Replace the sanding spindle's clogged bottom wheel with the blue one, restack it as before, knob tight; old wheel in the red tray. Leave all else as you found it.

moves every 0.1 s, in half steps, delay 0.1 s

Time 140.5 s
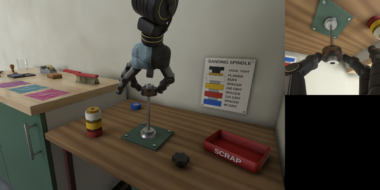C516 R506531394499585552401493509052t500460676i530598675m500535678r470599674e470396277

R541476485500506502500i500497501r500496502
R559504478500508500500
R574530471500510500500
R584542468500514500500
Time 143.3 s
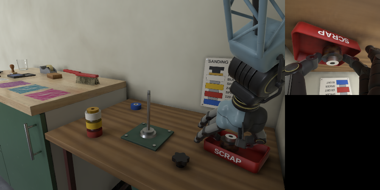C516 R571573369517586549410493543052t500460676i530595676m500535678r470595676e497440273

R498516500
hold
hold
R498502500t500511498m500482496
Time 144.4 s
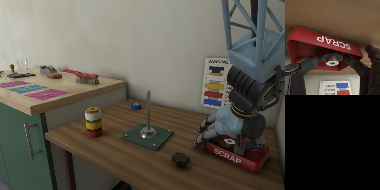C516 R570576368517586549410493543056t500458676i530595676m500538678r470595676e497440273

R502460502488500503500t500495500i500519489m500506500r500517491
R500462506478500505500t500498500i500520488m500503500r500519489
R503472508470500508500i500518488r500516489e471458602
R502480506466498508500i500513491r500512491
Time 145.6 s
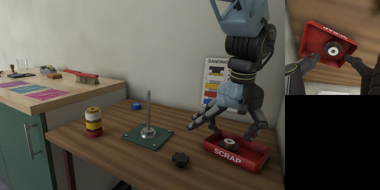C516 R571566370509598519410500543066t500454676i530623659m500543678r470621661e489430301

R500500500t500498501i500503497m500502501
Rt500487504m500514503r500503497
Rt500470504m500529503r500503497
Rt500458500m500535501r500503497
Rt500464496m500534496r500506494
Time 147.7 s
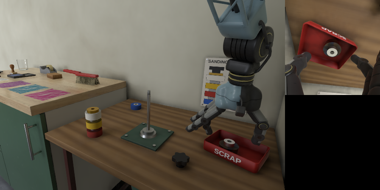C516 R570567370509598519410500543103t500432676i530621660m500558678r470619662e489431302

R500504500t500508500m500489497
Rt500509500m500488492
R500502500t500510500m500488487
R500502500t500510500m500490485
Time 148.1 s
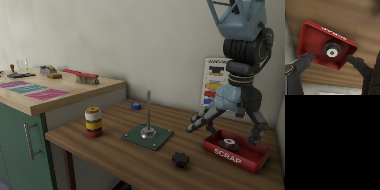C516 R570568370509598519410500543079t500440676i530621660m500542673r470619662e489431302

R500504500t500509500m500490490
Rt500510496m500496495
R500502500t500511490m500497498
R500502500t500511485m500498499
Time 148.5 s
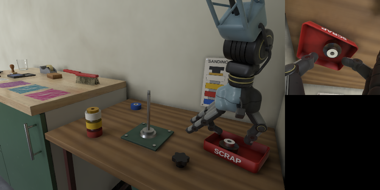C516 R570568370509598519410500543057t500452674i530621660m500532661r470619662e489431302

R500506500t500510485m500498500
R498512500t500509490
R498516500t500502502m500496499r500505496
R500518500t500495505m500499500r500506495
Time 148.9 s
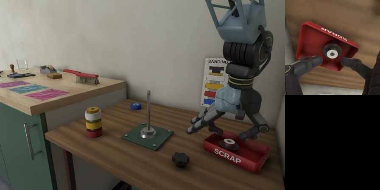C516 R570570370509598519410500543041t500466658i530621660m500530660r470619662e490433302

R500518498t500498499m500501500
R500516498t500503496
R500514500m500501500
R500512502t500499500m500499500
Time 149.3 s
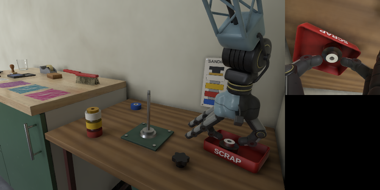C516 R570574370509598519410500543042t500465658i530621660m500530660r470624657e491435303

R500510500t500503499i500501499m500493498r500498501
R500506500t500502500i500504496m500500501r500500499
R500504500m500502501r500501499
R500502500
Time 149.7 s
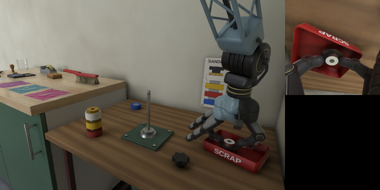C516 R570576370509598519410500543037t500467658i530621660m500527660r470623658e491436303

Rm500502500
hold
hold
Rt500504500i500504497m500497500
Rt500506500m500495500
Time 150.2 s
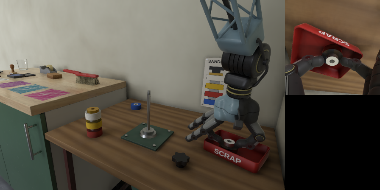C516 R570576370509598519410500543038t500468658i530622660m500529660r470625657e491436303

hold
Rt500504500m500495500
Rt500503500m500495500
Rt500499499i500499501m500498499r500499501
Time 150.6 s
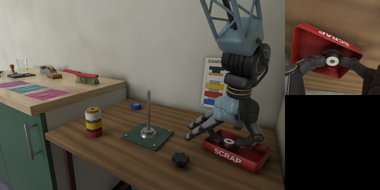C516 R570576370509598519410500543029t500473658i530625657m500525660r470625657e491436303

Rt500500499i500494505m500496498r500494505
Ri500493506r500493506
R500498500t500503499i500492506m500495499r500493506
R500492500i500492506m500496499r500492506
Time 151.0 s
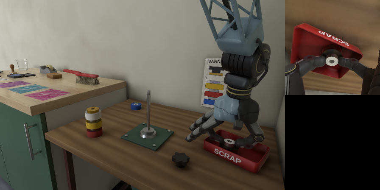C516 R570576370509598519410500543028t500472658i530618663m500523659r470619662e491436303

R500486500t500504499i500492506r500492506
R500480500i500492505m500496499r500492506
R500476500i500492505r500492505
R500468500i500493504r500495503
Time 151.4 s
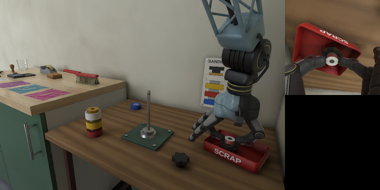C516 R570572370509598519410500543028t500472658i530608669m500523660r470609669e490434302

R500470500i500493504m500495498
Ri500494503r500496502
hold
hold
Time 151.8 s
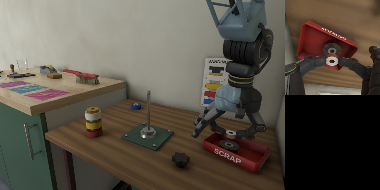C516 R570568370509598519410500543028t500472658i530601673m500523660r470604672e489431302

Rr500496502
R493500509
R481500521500498500500
R465500543500494500500
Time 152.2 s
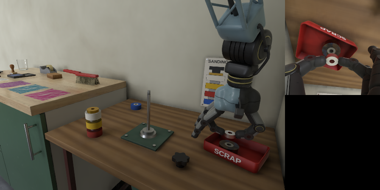C516 R568569372509598519409500542028t500472658i530600673m500523660r470601674e489431303

R450500562500492500500
R437500578500490500500
R432500587500490500500
R428500587500488500500
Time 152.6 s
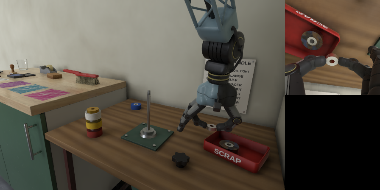C516 R556569387508598519407500536028t500472658i530600673m500523660r470600674e485429312

R430500587500488500500
R430500587500490500500
R428500587500490500500
R428500587500488500500
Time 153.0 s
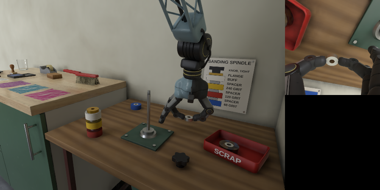C516 R541569406506598520404500529028t500472658i530600673m500523660r470600674e479429323

R430500587500488500500
R430502587500488500500e466508560
R430502587500488500500
R428500587500488500500
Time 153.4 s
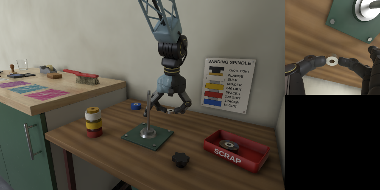C516 R526569425504598520402500520028t500472658i530600673m500523660r470600674e473430335

R430500587500490500500
R430500589500490500500
R428502587500488500500
R430500587502488500500
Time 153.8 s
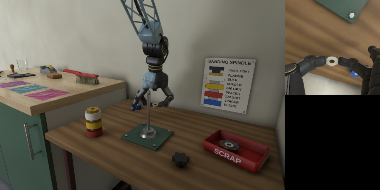C516 R511570444503598520401500512028t500472658i530600673m500523660r470600674e466434347

R430500587502490500500
R430502585500490500500
R433502581500488500500
R447500568500490500500
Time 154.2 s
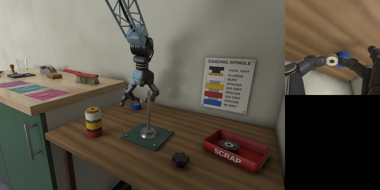C516 R497570462501598520400500504028t500472658i530600673m500523660r470600674e458441358

R463500547502494500500
R478498528
R491498511
hold
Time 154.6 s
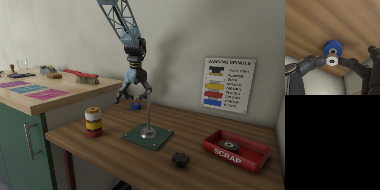C516 R491570469501598520400500501028t500472658i530600673m500523660r470600674e455444362

R500500500500500500500
hold
hold
R500512498
R500524498
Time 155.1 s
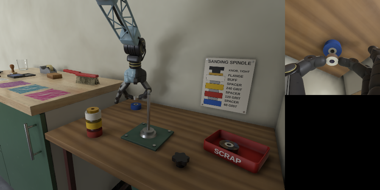C516 R491570470501598520400500501028t500472658i530600673m500523660r470600674e455444362

R500528498
R500522500
R500516498
R500514500
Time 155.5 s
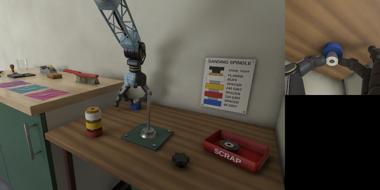C516 R491575469500598520400500501028t500472658i530600673m500523660r470600674e455447363

hold
hold
hold
R500498498498500500500
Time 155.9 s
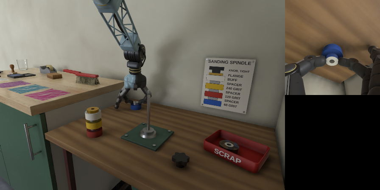C516 R491576469500598520400500501028t500472658i530600673m500523660r470600674e455448363

hold
hold
R500500500t500502499m500496498
R500502500t500501500m500499500
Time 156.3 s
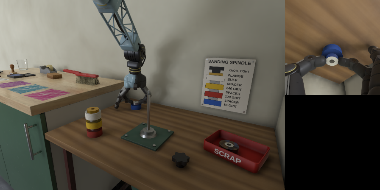C516 R491576469500598520400500501028t500472658i530600673m500523660r470600674e455448364

Rt500499500m500501500
hold
Rt500499500m500501500
Rt500498500m500501500
Rt500496500m500503500
R500498500t500495500i500508496m500506500r500508495
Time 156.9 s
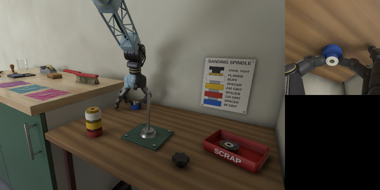C516 R491577469500598520400500501031t500471658i530600673m500525660r470600674e455449364

R500486500t500497500i500514491r500515490
R502474500504500500500t500499500i500516490m500503500r500518488
R502472498514500503500i500515490r500516489
R502480494522500506500i500510492r500510492
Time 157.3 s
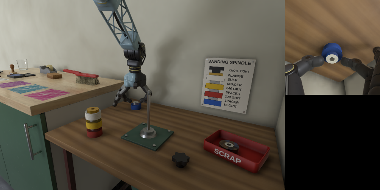C516 R491573470501598522400500501040t500467658i530615665m500530660r470616664e457445361

R501486492531500508500i500507494r500506495
R501490492533500508500
R501494492533500508500
R502494494529500508500
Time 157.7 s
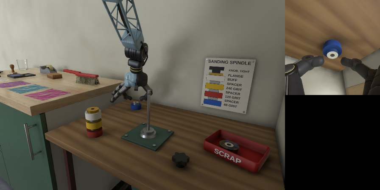C516 R492570468496591542400496501040t500468658i530623658m500530660r470624657e467440348

R500496496518500505500i500501499
hold
hold
hold
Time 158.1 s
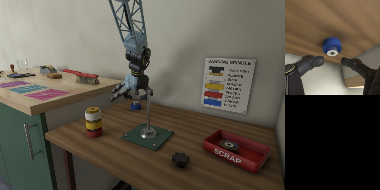C516 R491570468494586551400493500040t500468658i530624657m500530660r470624657e472441343

hold
Rt500493507m500507506
R500500500t500475518m500525516
Rt500457519m500546518
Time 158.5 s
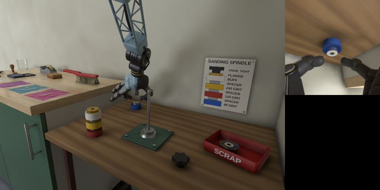C516 R491570468494586551400493500047t500464662i530625657m500534664r470624657e472441343

Rt500450511m500550510
Rt500466503m500534502
Rt500482499m500516498
Rt500491498m500505499
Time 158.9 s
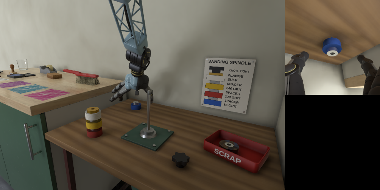C516 R492570468494586551400493500151t500414678i530625657m500588678r470624657e472441343

hold
R500502500t500499499m500498500
R500510500t500504499m500494500
R500520500t500508499m500491500
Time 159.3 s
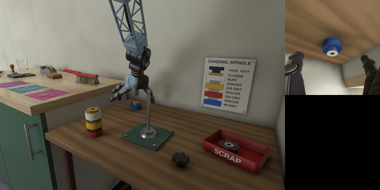C516 R492570468494586551400493500152t500410676i530625657m500589678r470624657e472442343

R500524498t500509500m500490500
R500524498t500510500m500490500
R500520500t500509500m500490500
R500518500t500507500m500489500
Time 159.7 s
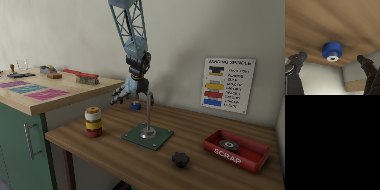C516 R492575468494586551400493500132t500421676i530625657m500576678r470624657e473445344

R500512500t500506500m500489500
Rt500506500m500489500
Rt500507500m500489500
Rt500509500m500489500
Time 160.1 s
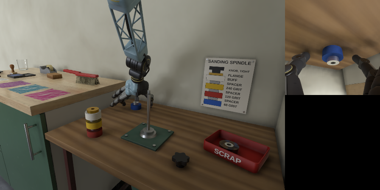C516 R492577468495586551400493500112t500427676i530625657m500562678r470624657e473446345

Rt500510500m500488500
Rt500510500m500489500
Rt500510500m500495500
Rt500510500m500496500
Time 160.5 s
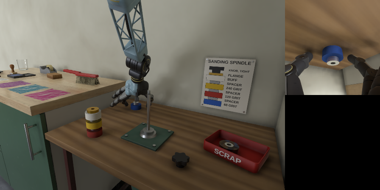C516 R492577468494586551400493500090t500436676i530625657m500549678r470624657e473446345

Rt500510500
Rt500510500m500494500
Rt500510500m500492500
R498500500t500510500m500489500
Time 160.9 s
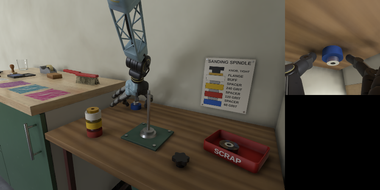C516 R492577468494586551400493500075t500446676i530625657m500545678r470624657e473446345

Rt500511500m500489500
Rt500511500m500488500
Rt500512500m500489500
Rt500504500m500499500
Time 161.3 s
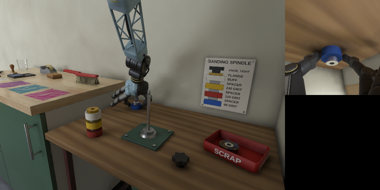C516 R491577468494586551400493500053t500457677i530625657m500533679r470624657e473446345

Rt500505498i500497502m500491497r500498502
R500502500t500510497i500494505m500481494r500493506
Rt500514496i500492506m500475492r500493506
R500490500i500492506m500477493r500492506
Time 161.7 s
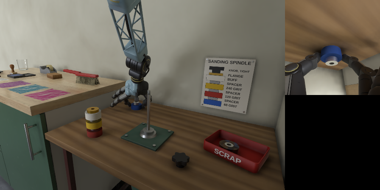C516 R491577468494586551400493500051t500458676i530621660m500532678r470621660e473446345

R500474500t500516497i500492506m500476493r500492506
R502448494i500492505r500492506
R503428482i500492505r500492505
R509418461i500492505r500492505
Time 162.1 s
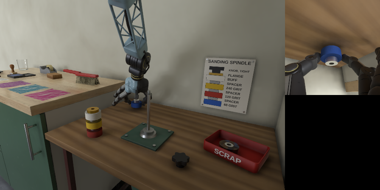C516 R492570467494586551400493500050t500459676i530611667m500532678r470611667e472439342

R514420435i500494504r500492505
R518428415i500494504r500492505e509422425
R518436407i500493504r500492504
R518442405i500493504r500495502
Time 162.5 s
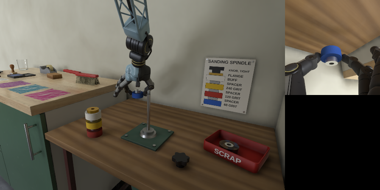C516 R494554453495586552400494501050t500459676i530603672m500532678r470602673e474422327

R519444402i500493504r500497501
R521442402500500502500r500496501
R519442402
R519442402
